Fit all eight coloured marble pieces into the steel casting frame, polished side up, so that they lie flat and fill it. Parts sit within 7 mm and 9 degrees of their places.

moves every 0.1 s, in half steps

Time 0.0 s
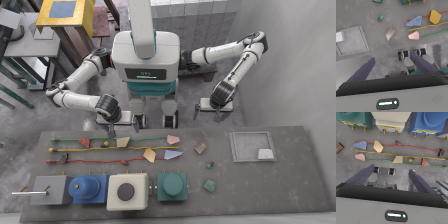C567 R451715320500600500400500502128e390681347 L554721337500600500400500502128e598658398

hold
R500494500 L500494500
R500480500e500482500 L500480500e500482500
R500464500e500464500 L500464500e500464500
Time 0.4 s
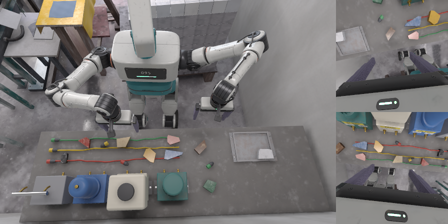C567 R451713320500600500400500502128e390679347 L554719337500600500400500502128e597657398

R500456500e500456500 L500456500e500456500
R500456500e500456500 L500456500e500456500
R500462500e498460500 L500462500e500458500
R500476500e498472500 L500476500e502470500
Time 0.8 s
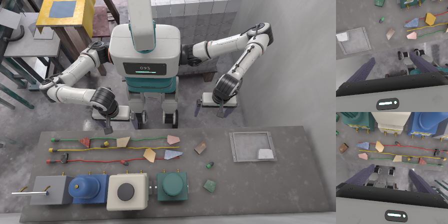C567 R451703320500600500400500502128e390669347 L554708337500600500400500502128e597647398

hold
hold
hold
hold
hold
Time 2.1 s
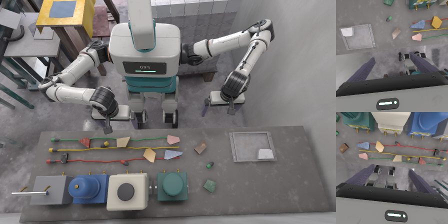C567 R451702320500600500400500502128e390668347 L564709339501600498400500493128e601648404

L548512515498488500500e517520537
L550514517498486500500e517524537
L550518519498486500500e517528537
L547524520498486502500e519536537
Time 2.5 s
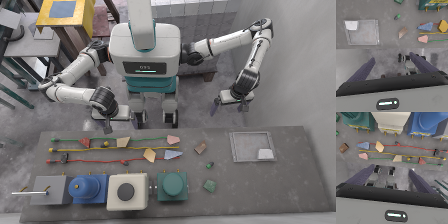C567 R451702320500600500400500502128e390668347 L575713342499600496402499483128e605654412

L541530521499488504500e521542533
L537536521501490504500e518542529
L530540521501492504500e517544525
L521542516501494506500e518550519
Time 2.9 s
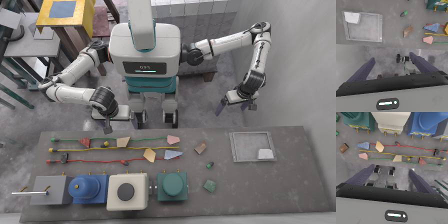C567 R451702320500600500400500502128e390668347 L582721346495600495403494476128e610664419

L513546514503496506500e516550509
L506548511503500504500e515554503
L497548507503502504500e514554497
L490546502503504504500e512552490
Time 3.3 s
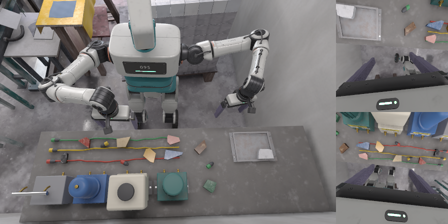C567 R451702320500600500400500503128e390668347 L582731348491600497404490475128e613676420

L485544499503508504500e511552482
L480538494502510502500e508542476
L478534492502510500500e507536472
L476532490502512498500e507536470
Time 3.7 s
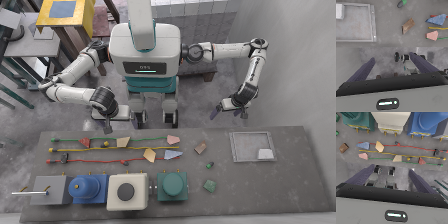C567 R451702320500600500400500502128e390668347 L578740347490599499402490483128e615686416

L477526488500514498500e504526469
L480524490501514496500e500518469
L482518489501512494500e500514469
L482516489501512494500
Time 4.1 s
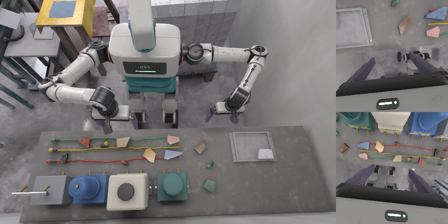C567 R451703320500600500400500503128e390668347 L574744344494600501400494492128e615690409

L484512491499512494500
L488508490499510494500
L490506492499508496500e499502482
L493506493499506496500e499500484
